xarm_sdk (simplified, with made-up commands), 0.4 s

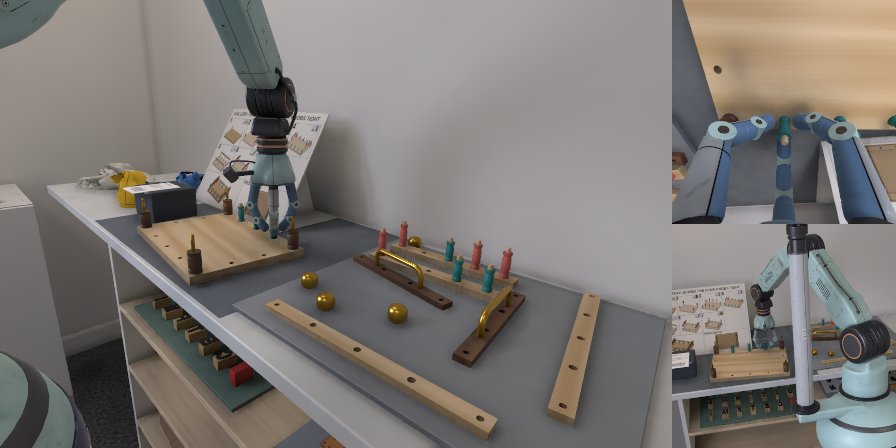R 483 250 44, 0 0 -100, 58 81 0, 24, tips 0 -20 146, 18 10 146, -17 10 146. Base. Camera 33 -362 284, 69 66 -30, 70 -71 3
arm.set_servo_cartesian([482.7, 250.5, 43.8, 179.9, 0.1, 144.3])
arm.set_gripper_position(144)
arm.move_thumb(0.0, -20.4, 146.3)
arm.move_index(17.6, 9.9, 146.4)
arm.move_middle(-17.1, 9.7, 146.1)
base.move(0.0, 0.0, 0.0)

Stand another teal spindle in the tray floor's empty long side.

arm.set_servo_cartesian([489.6, 237.1, 89.1, 179.9, 0.1, 144.3])
arm.set_gripper_position(151)
arm.move_thumb(0.0, -20.8, 146.3)
arm.move_index(18.1, 10.1, 146.4)
arm.move_middle(-17.4, 9.9, 146.1)
base.move(-0.2, -0.2, 0.0)
